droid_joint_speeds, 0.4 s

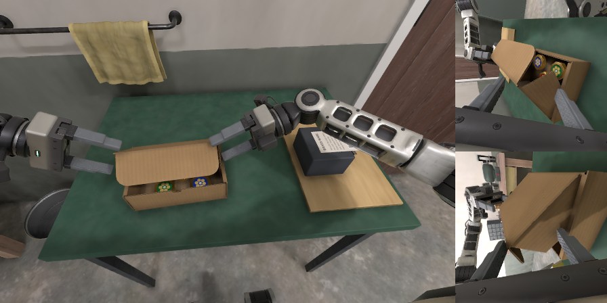R joints 45 43 -57 95 125 -60 0, 414 -40 140, -15 93 -34, 29 -29 -91, 83. L joints 76 71 -92 102 -38 57 2, 406 191 158, -1 -84 -54, 7 54 -84, 83. Torso joints 395. Base. Head -8 50. Camera 116 -11 484, 64 -9 -76, -14 -99 0

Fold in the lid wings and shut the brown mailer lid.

[0.03, 0.02, -0.06, 0.00, 0.04, 0.03, -0.02, 0.25, 0.82, -0.36, -0.27, 0.25, -1.11, 0.42, 1.53, 0.25, 0.001, 0.000, 0.000, 0.000, 0.00, 0.00]
